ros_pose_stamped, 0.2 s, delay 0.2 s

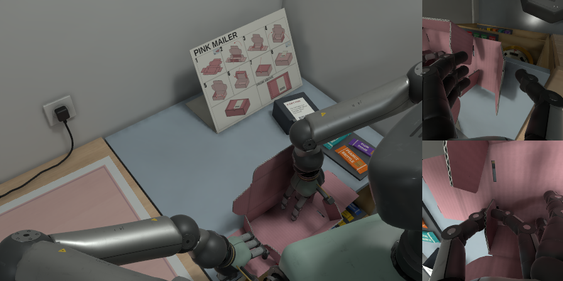R 487 -196 38, 9 -25 -96, -26 93 -27, 0, tips 0 -11 145, 23 79 144, 0 3 145, -23 78 145. L 346 70 69, 15 -48 -86, -24 83 -50, 72, tips 0 45 145, 23 -44 147, 0 -45 147, -23 -43 147. Base. Camera -78 323 1059, 63 -23 -74, -35 -94 0
right_pose: {position: {x: 0.4874, y: -0.1959, z: 0.0377}, orientation: {x: -0.134, y: 0.982, z: -0.133, w: 0.028}}
right_gripper: {position: 0.0000}
right_thumb: {thumb_x: 0.0000, thumb_y: -0.0112, thumb_z: 0.1446}
right_index: {index_x: 0.0230, index_y: 0.0793, index_z: 0.1440}
right_middle: {middle_x: 0.0000, middle_y: 0.0033, middle_z: 0.1447}
right_ring: {ring_x: -0.0230, ring_y: 0.0777, ring_z: 0.1450}
left_pose: {position: {x: 0.3458, y: 0.0704, z: 0.0685}, orientation: {x: -0.138, y: 0.955, z: -0.258, w: 0.041}}
left_gripper: {position: 0.0718}
left_thumb: {thumb_x: 0.0000, thumb_y: 0.0449, thumb_z: 0.1452}
left_index: {index_x: 0.0230, index_y: -0.0442, index_z: 0.1466}
left_middle: {middle_x: 0.0000, middle_y: -0.0445, middle_z: 0.1468}
left_ring: {ring_x: -0.0230, ring_y: -0.0434, ring_z: 0.1465}
base: {forward: 0.0000, left: 0.0000, turn_left: 0.000}

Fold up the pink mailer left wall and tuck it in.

right_pose: {position: {x: 0.4873, y: -0.1977, z: 0.0307}, orientation: {x: -0.133, y: 0.980, z: -0.145, w: 0.028}}
right_thumb: {thumb_x: 0.0000, thumb_y: 0.0139, thumb_z: 0.1306}
right_index: {index_x: 0.0230, index_y: 0.0774, index_z: 0.1450}
right_middle: {middle_x: 0.0000, middle_y: -0.0295, middle_z: 0.1218}
right_ring: {ring_x: -0.0230, ring_y: 0.0776, ring_z: 0.1450}
left_pose: {position: {x: 0.3448, y: 0.0724, z: 0.0646}, orientation: {x: -0.142, y: 0.952, z: -0.267, w: 0.041}}
left_gripper: {position: 0.0567}
left_thumb: {thumb_x: 0.0000, thumb_y: 0.0363, thumb_z: 0.1452}
left_index: {index_x: 0.0230, index_y: -0.0364, index_z: 0.1466}
left_middle: {middle_x: 0.0000, middle_y: -0.0369, middle_z: 0.1468}
left_ring: {ring_x: -0.0230, ring_y: -0.0355, ring_z: 0.1465}
